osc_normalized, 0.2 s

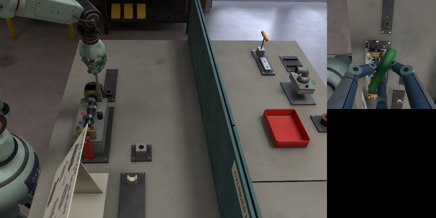R 312 253 247, -2 15 -99, 88 -47 -9, 4, tips 0 -12 147, 10 6 147, -5 5 146. Base. Camera 497 -758 977, 6 73 -68, 100 -6 3

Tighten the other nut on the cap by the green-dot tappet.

[-0.009, 0.005, -0.002, 0.006, -0.011, -0.700, 1.00, 0.000, 0.000, 0.000, 0.000, 0.000, 0.000, 0.000, 0.000, 0.000, 0.000, 0.000, 0.000]
